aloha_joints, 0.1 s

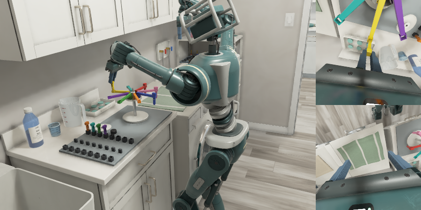R joints 164 53 -126 91 -49 116 -146, 346 -331 419, 0 0 -100, 0 100 0, 110. L joints 122 21 -116 80 102 -72 59, 590 110 228, 38 3 -92, -9 100 0, 13. Torso joints 420. Base. Camera -471 1254 680, 51 -77 -37, -85 -53 -6
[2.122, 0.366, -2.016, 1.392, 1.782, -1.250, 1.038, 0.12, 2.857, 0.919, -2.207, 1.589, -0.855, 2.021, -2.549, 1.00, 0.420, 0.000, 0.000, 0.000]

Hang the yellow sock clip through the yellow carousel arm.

[2.116, 0.367, -2.019, 1.397, 1.775, -1.243, 1.044, 0.00, 2.856, 0.919, -2.208, 1.589, -0.855, 2.021, -2.549, 1.00, 0.420, 0.000, 0.000, 0.000]
